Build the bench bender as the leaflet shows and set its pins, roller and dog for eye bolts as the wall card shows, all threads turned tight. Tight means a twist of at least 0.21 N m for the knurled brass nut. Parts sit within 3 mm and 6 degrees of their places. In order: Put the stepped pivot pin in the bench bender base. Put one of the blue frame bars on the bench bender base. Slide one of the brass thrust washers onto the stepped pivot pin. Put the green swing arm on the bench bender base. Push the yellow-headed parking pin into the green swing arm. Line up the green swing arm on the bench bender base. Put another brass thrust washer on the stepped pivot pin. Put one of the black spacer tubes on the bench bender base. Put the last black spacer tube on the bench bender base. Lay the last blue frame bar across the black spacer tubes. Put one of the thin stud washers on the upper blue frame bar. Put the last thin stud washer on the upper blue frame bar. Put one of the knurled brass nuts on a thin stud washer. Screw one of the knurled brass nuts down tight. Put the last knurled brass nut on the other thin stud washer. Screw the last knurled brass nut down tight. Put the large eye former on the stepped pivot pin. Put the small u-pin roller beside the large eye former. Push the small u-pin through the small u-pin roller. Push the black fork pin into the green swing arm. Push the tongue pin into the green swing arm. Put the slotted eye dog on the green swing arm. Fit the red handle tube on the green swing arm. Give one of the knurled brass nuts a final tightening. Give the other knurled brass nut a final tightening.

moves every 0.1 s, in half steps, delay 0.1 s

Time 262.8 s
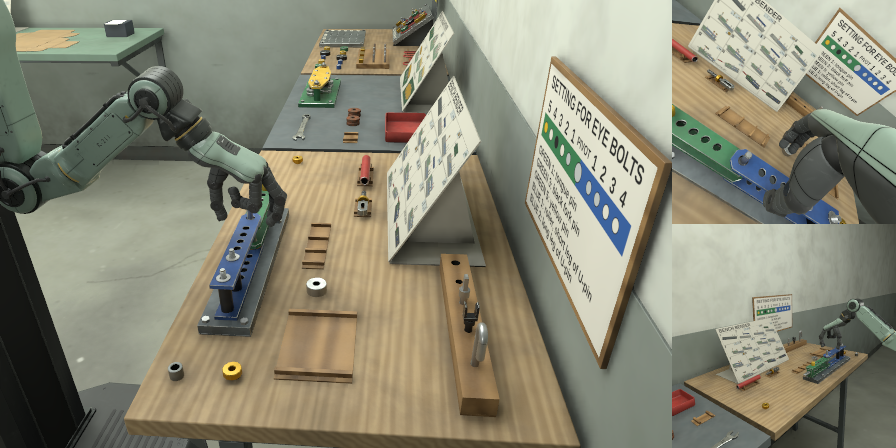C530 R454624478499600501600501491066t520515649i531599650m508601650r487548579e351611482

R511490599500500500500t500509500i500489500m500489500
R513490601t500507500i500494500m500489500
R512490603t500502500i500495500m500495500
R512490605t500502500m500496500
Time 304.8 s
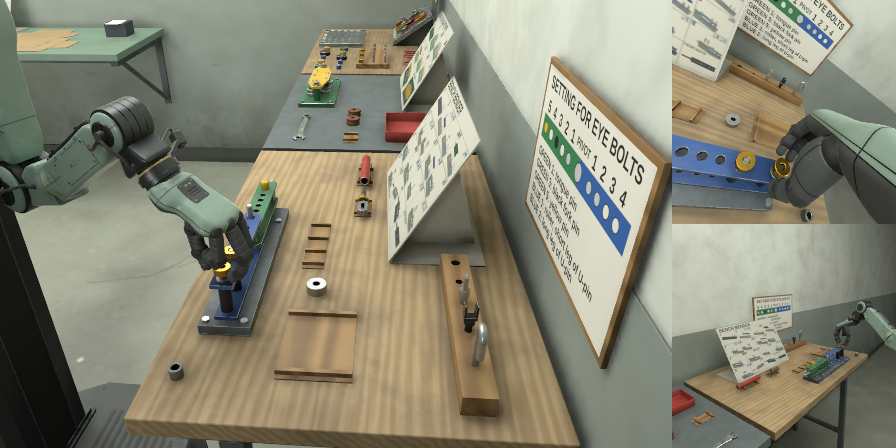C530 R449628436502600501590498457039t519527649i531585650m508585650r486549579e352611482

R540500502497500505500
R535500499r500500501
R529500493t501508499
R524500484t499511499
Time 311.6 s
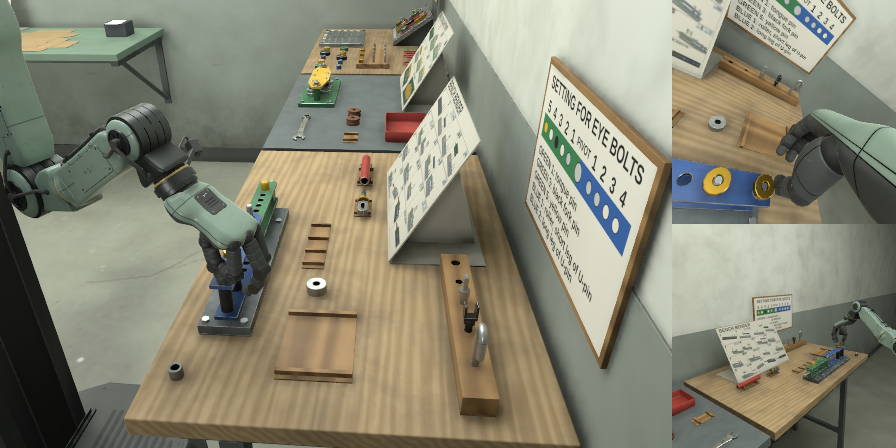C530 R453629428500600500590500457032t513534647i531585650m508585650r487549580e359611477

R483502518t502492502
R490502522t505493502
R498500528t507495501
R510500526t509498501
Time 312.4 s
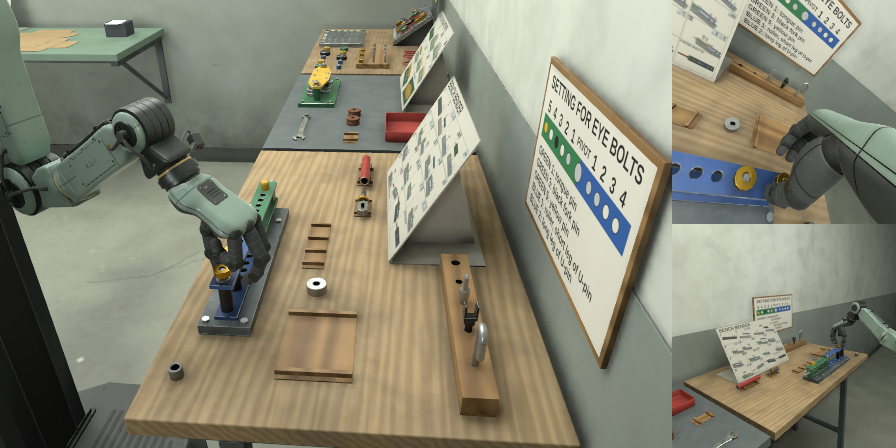C530 R455629436500600500590500457046t524520650i531585650m508585650r487549580e358611479

R521498479t499511498
R512498471t495511498
R502498466t493509499
R490500468t490504500
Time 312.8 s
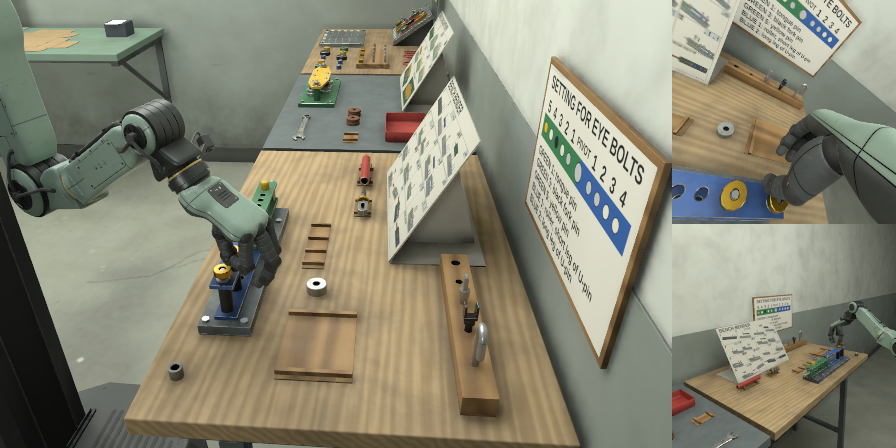C530 R458629432500600500590500457034t530532647i531585650m508585650r487549580e361611477

R480502475t488498501
R473504488t488492501
R471504501t491489501
R473502513t495486502
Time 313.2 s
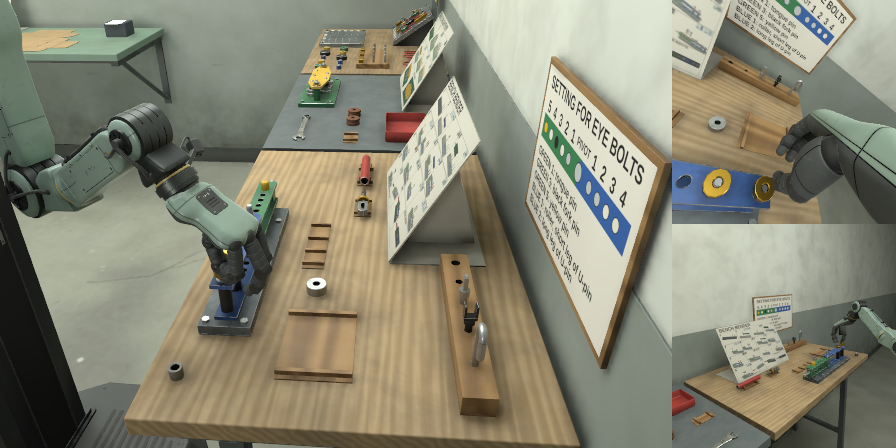C530 R454629428500600500590500457027t517539646i531585650m508585650r487549580e361611477

R479502519t499486502
R489502525t503489502
R500500527t505493501
R512500524t507497501
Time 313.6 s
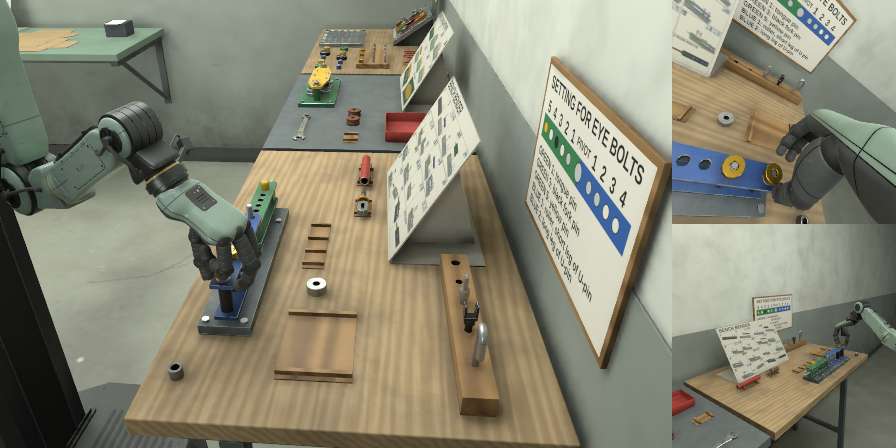C530 R451629432500600500590500457043t512523649i531585650m508585650r487549580e356611480

R519502519t507501500
R524500509t506505500
R527500500t504508500
R526500490t502511499
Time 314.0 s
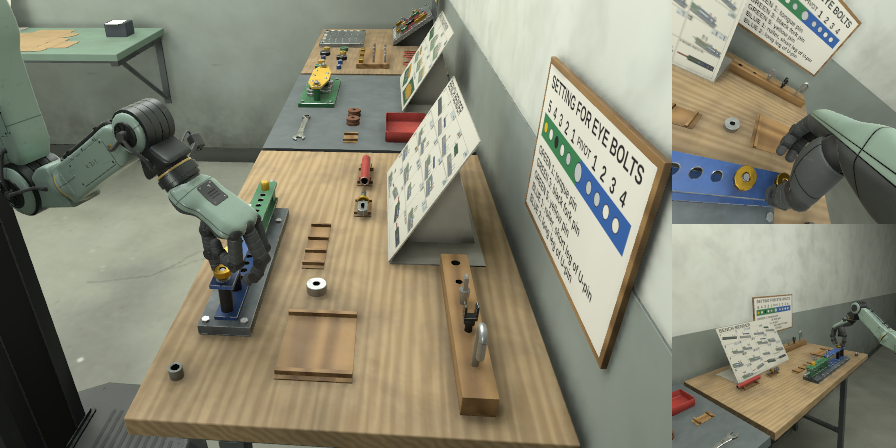C530 R455630436500600500590500457049t522517649i531585650m508585650r487549580e358611479

R522500478t500513499
R514500470t497514499
R502498466t493512499
R487500466
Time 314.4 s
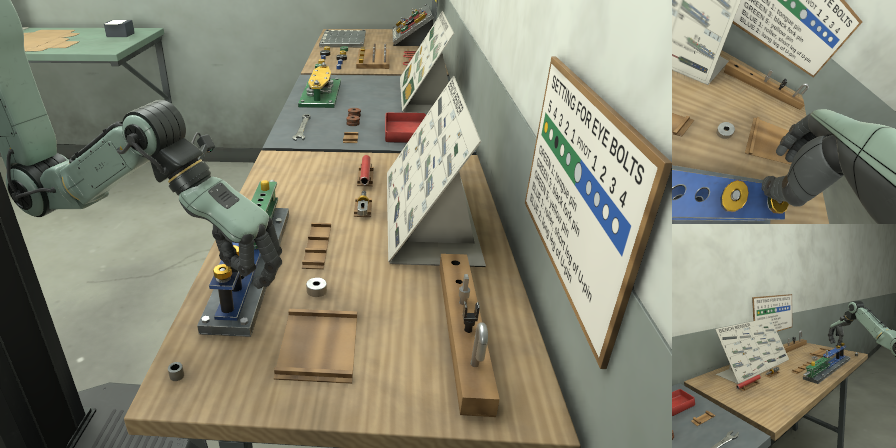C530 R459630433500600500590500457038t530528649i531585650m508585650r487549580e361611477

R478502471t488502499
R472502484t488495500
R470502499t490490501
R473502513t494488501
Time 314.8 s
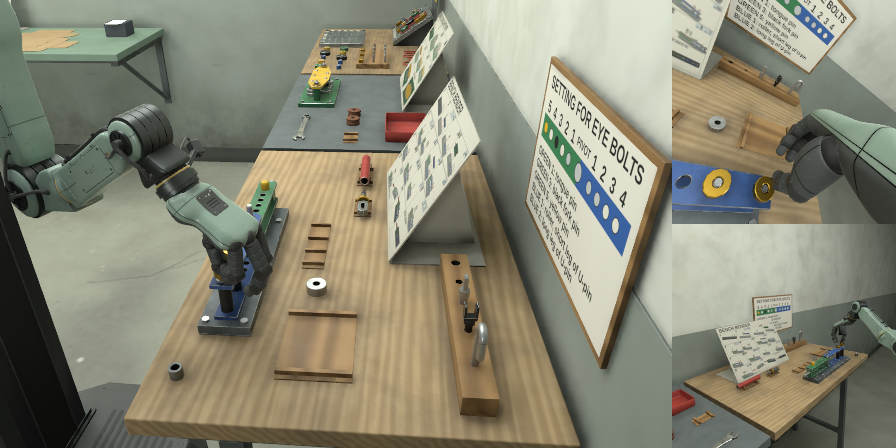C530 R455629428500600500590500457026t517539646i531585650m508585650r487549580e360611477

R479502519t499487502
R489502525t503489502
R496500527t506492502
R490500522t508497501
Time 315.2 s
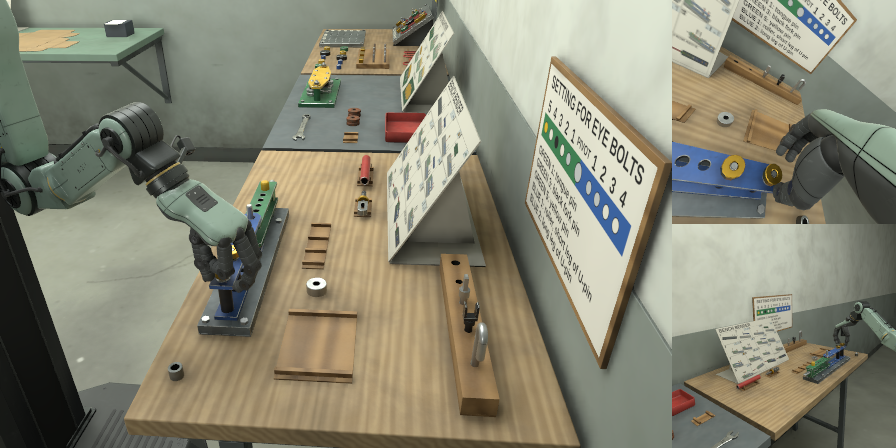C530 R451629433500600500590500457043t512523649i531585650m508585650r487549580e355611480

R482500516t508501500
Rt505503500
R496500501t502504500
Rt500504500
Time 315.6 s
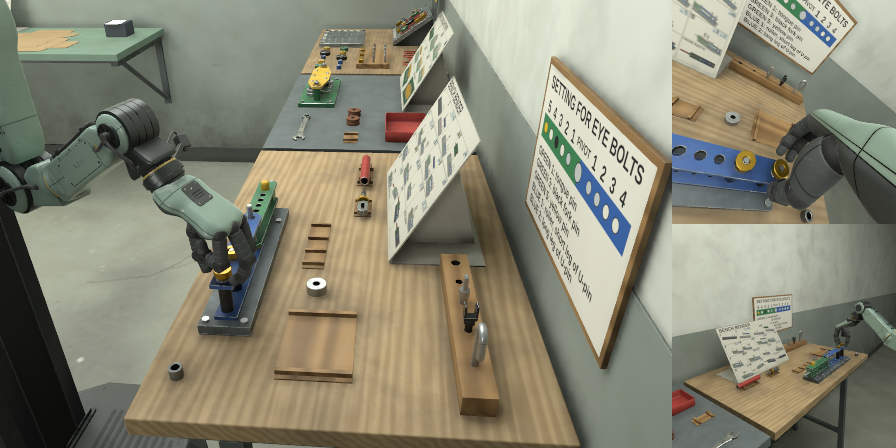C530 R448629435500600500590500457042t520524649i531585650m508585650r487549580e352611482

hold
hold
hold
R518500503
R535500506
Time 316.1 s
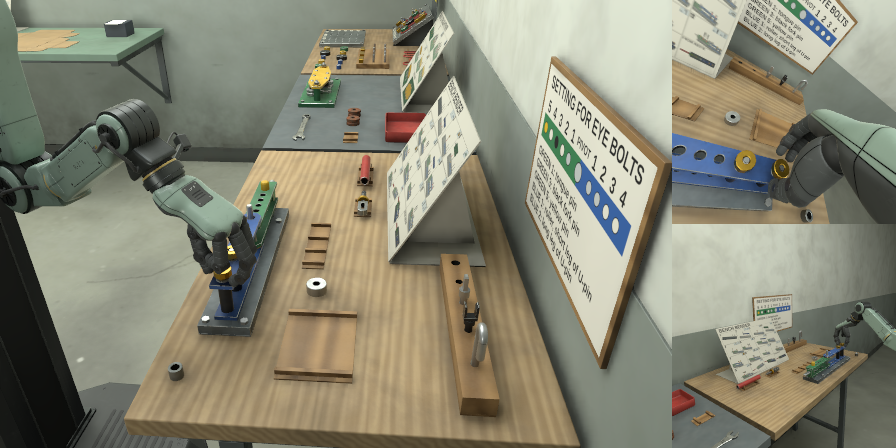C530 R449630435500600500590500457039t520527649i531585650m508585650r487549580e354611481

R537498503
R533498498
R528500489t500510499
R522500478t498513498
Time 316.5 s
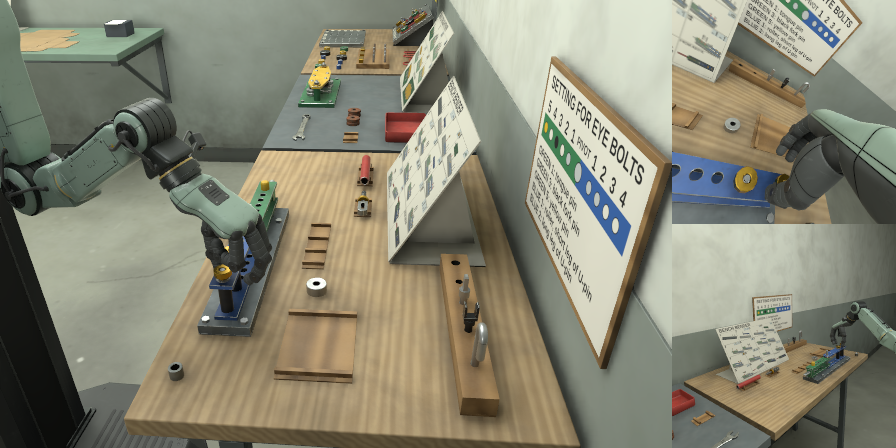C530 R455630436500600500590500457047t521519650i531585650m508585650r487549580e358611479

R511500469t495514498
R502500466t492512498
R487500466t488506499
R475500474t487499500
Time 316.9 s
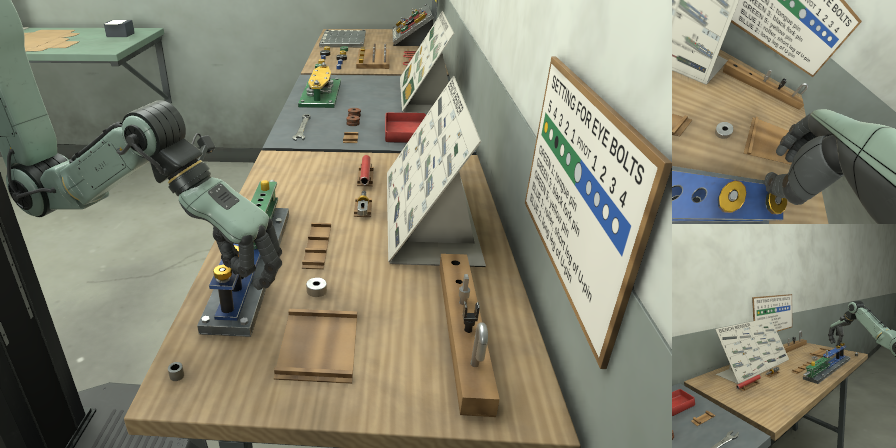C530 R458629431500600500590500457029t526537647i531585650m508585650r487549580e362611477

R470502486t489493501
R471502501t494490501
R475502512t498489501
R481500519t502491501
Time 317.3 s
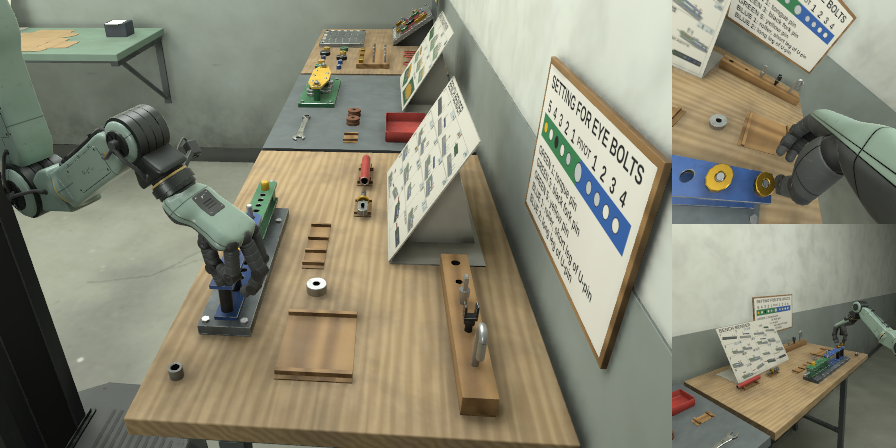C530 R453630428500600500590500457031t513535647i531585650m508585650r487549580e359611478

R491500524t504492501
R498500526t506495501
R490500522t508498501
R482500516t508502501
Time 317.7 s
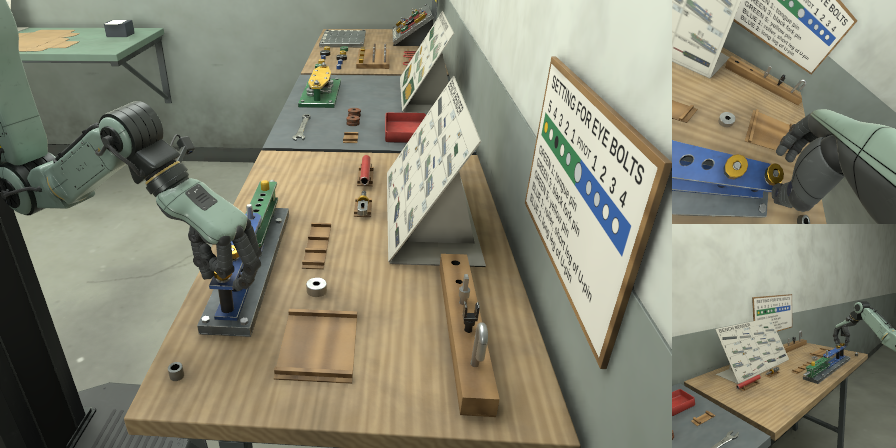C530 R450630433500600500590500457043t513523648i531585650m508585650r487549580e355611480

Rt504503501
R496500501t501504500
Rt499503500
hold
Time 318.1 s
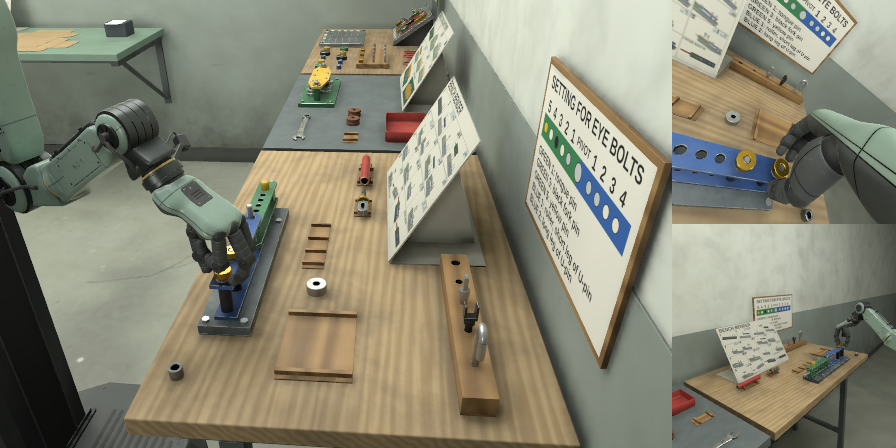C530 R448630435500600500590500457040t520526649i531585650m508585650r487549580e352611482

hold
R498498501500484500500
R496498499500470500500
R497498499500466500500
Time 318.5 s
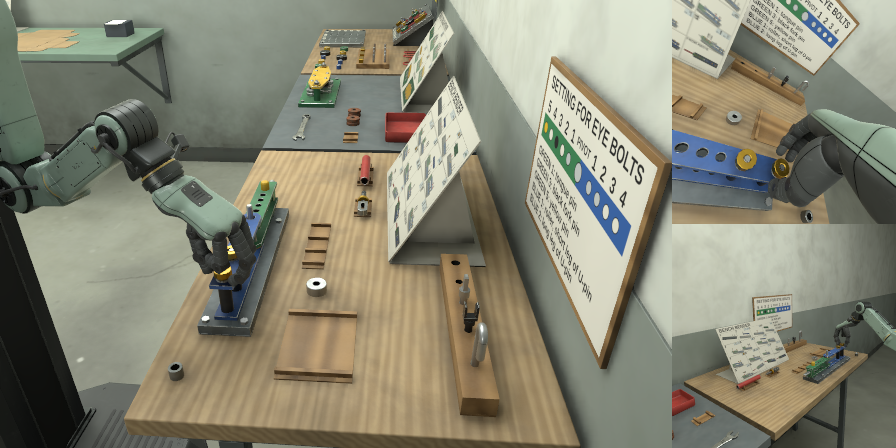C530 R448629435500600500594500465038t519528649i531585650m508585650r487549580e353611481

R500500500500464500500
R500500500500464500500
R499500498500466500500
R499500498500466500500
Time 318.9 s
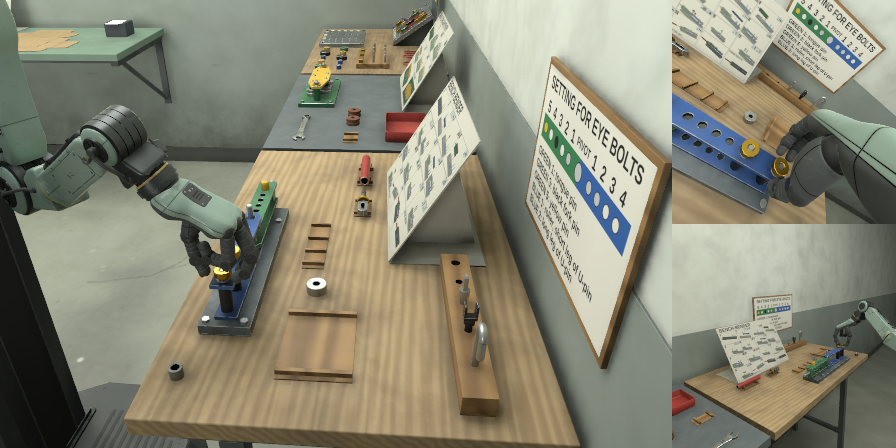C530 R448629435500600499600500492038t519528649i531585650m508585650r487549580e356611479

R500498500500466500500
R500500500501480502500
hold
R500500500502500499500
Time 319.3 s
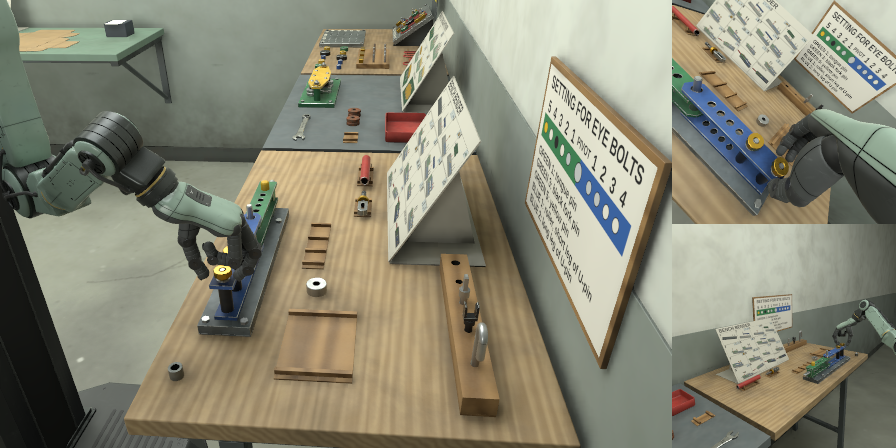C530 R447629435500600499599500511038t519528649i531585650m508585650r487549580e359611476

Rt500502500i500497500m500498500
Rt500506500i500494500m500495500
Ri500494500
Rt500505500i500494500m500495500
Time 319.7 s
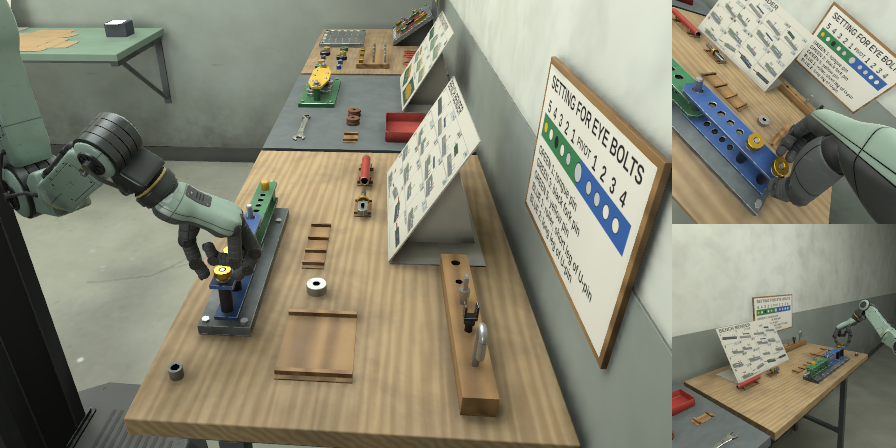C530 R447629435500600500599500511031t520531649i531581650m508582650r487549580e359611476

Rt500505500i500494500m500495500
Rt500505500i500499500m500495500
Rt500500499m500495500
Rt501508498i499493498m500497499r500500499
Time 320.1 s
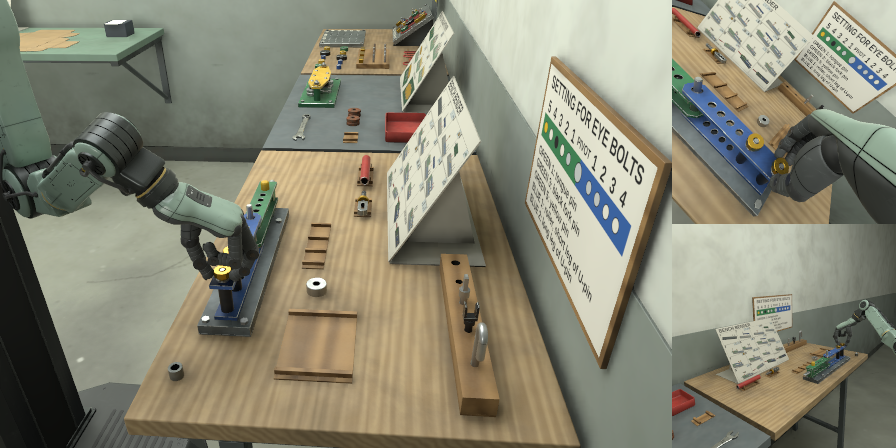C530 R448629435500600500599500511024t519534649i531579651m508577651r487549580e359611476

Rt502522493i498485496m499491496r500500497
Rt503530489i498482494m499487493r500500496
Rt503527491i498484495m499488495
Rt503527491r500500497
Ri497484495r500500497
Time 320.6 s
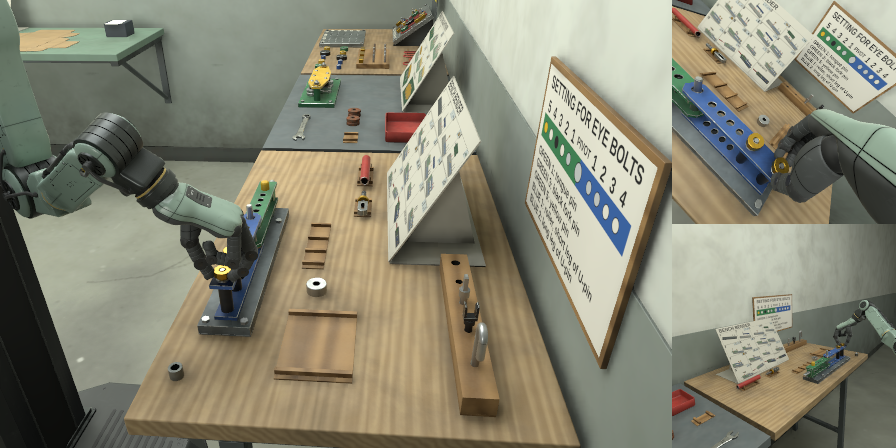C530 R448630435500600500599500511020t519537648i532576650m508576649r487549576e359611476

Rr500500497
Rr500501497
R500498500500502500500r500501497
R501500502500514500500
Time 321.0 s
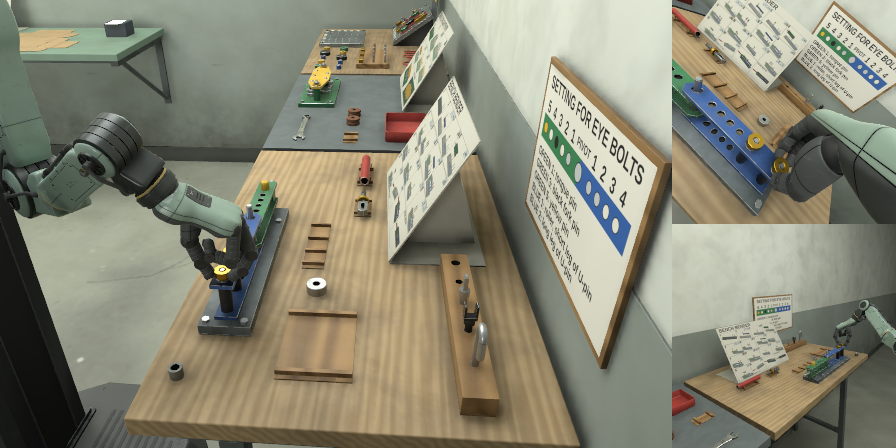C530 R448629435500600500599500510020t519537648i532576650m508576649r487549572e359611476

R503500501498526501500r500501497
R503498501498530501500t504529490i497483495m500488495r500501497
R503500501500532500500t505528490i497484495m500489495
R502500499500534500500t506527490r500501498
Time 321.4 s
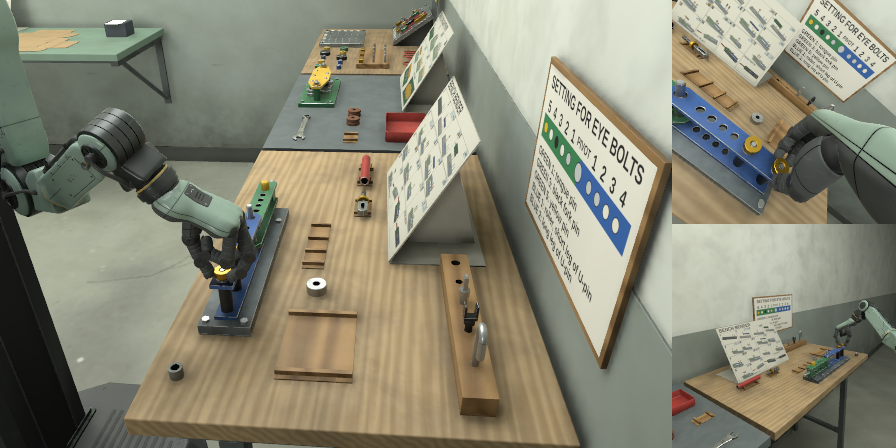C530 R448629435500600500600500491020t517536648i532575650m508576649r487551568e356611479

R500498500500532500500t508529490m500488495
R500500500499532498500t508533487i496483493m499486494
R502500499499532498500t509536485i495481493m499484493
R500498500500532500500t510538484i495480493
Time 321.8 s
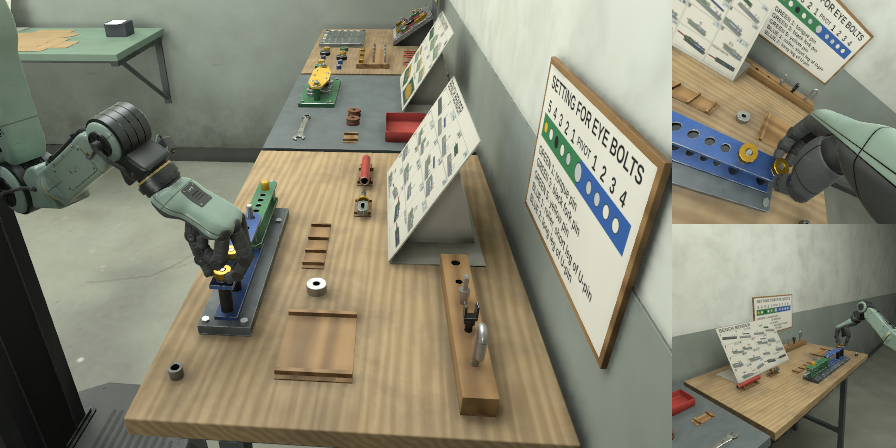C530 R448629435500600500594500467019t516536648i532575650m508575649r486551567e352611482

R502498499500532500500
R502500499498532501500i497479492
R502500499498534501500
R502498499500534500500
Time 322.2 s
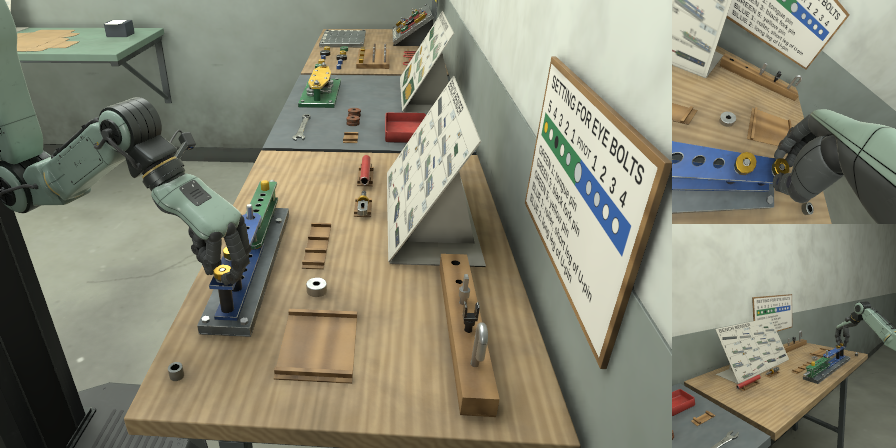C530 R448629435500600500585500447019t516537648i531575650m508575649r486551567e351611482

R502498499500532500500t513538484i495480492
R502500499500532500500
R502498499500534500500
R501498497501534502500
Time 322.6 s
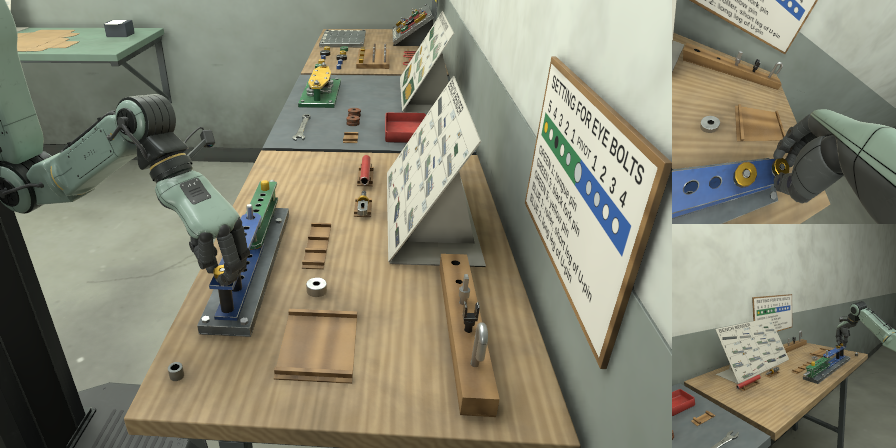C530 R448629436501600500569499428019t514537648i532574650m508575649r486551567e352611482

R501500497501532502500t515538483m499483492
R502500499500524500500
R499498498500516500500t517538483
R499498498501512502500
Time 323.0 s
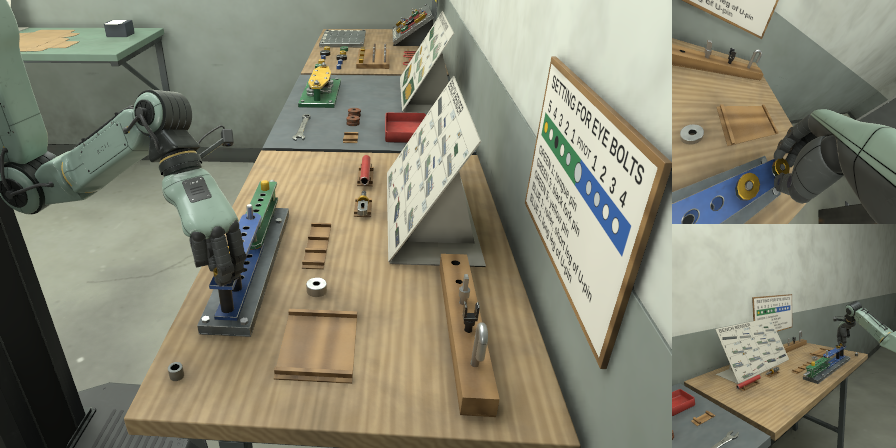C530 R448629436501600500551499414018t514537648i532574650m507575649r486551567e355611481

R500500500500498500500
hold
Rt518538484i496479492
hold
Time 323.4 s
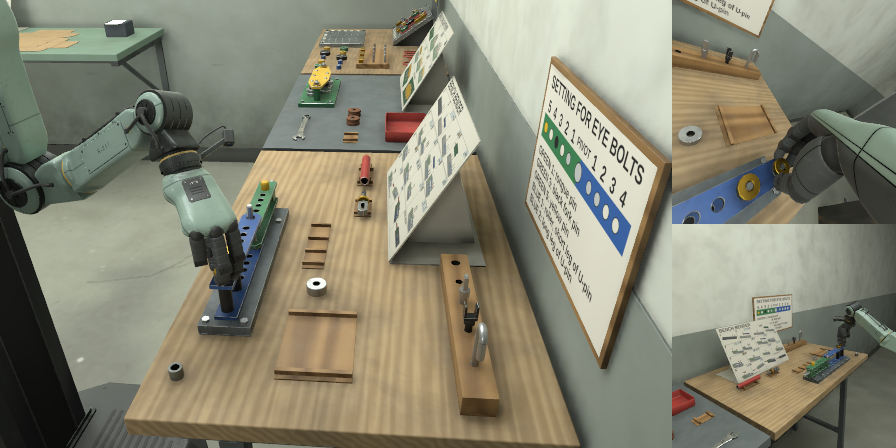C530 R448629436501600500551499414018t515537648i532575650m507575649r486551567e354611481

hold
R502500499501516502500
R503500497501530502500
R501500497501534502500
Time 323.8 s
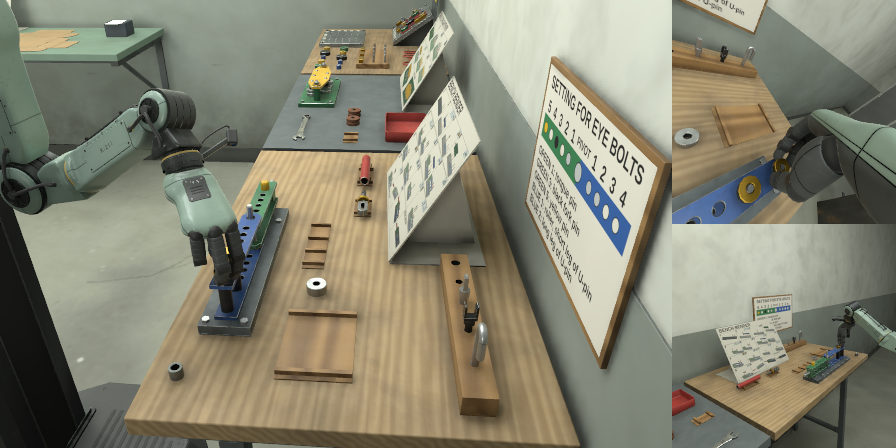C530 R449630436501600500542499409010t534543647i532571649m507575649r486551567e357611481

R496498499501532502500t495529487m500482491
R491498505501520502500t489512495m500484494
hold
Rt489513494i497485494
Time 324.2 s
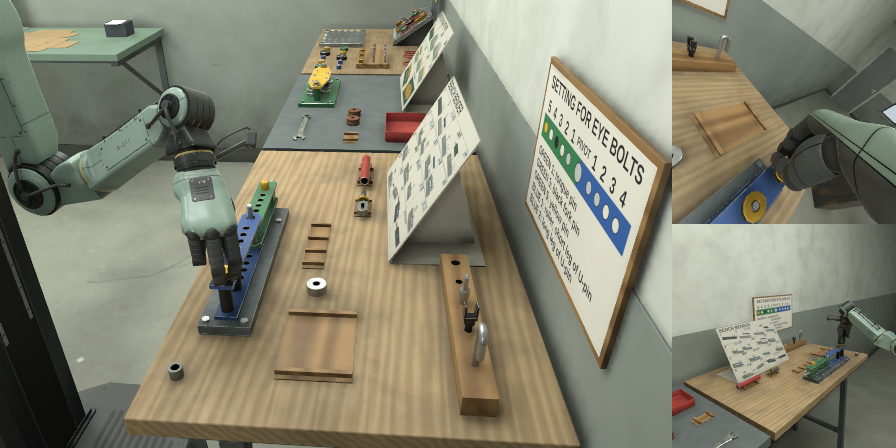C530 R449629435501600500528499404000t536562640i530568648m507572649r486551567e361611480

Rt489514494i497483494m500483492
hold
Rt489514493i498481493
R497498503500500500500t489515493i498480492m500482492
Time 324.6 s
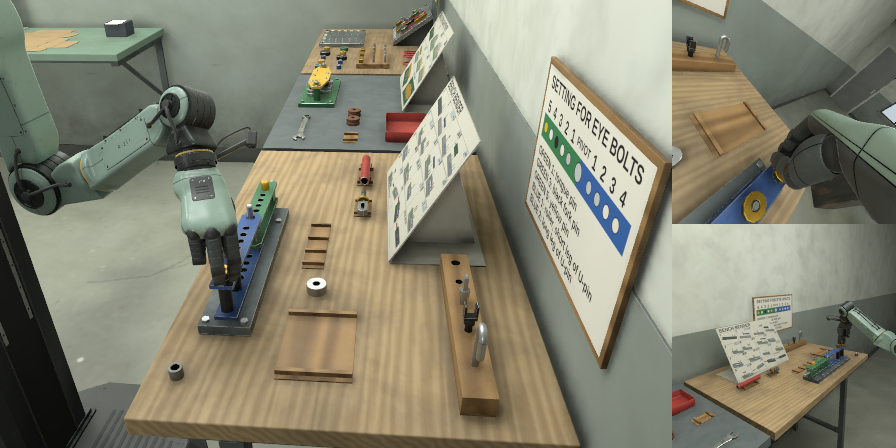C530 R449629435501600500528499404000t536562641i529569650m507572649r486551567e361611480

hold
hold
Rt489516492i496479492m500483492
Rt492515492
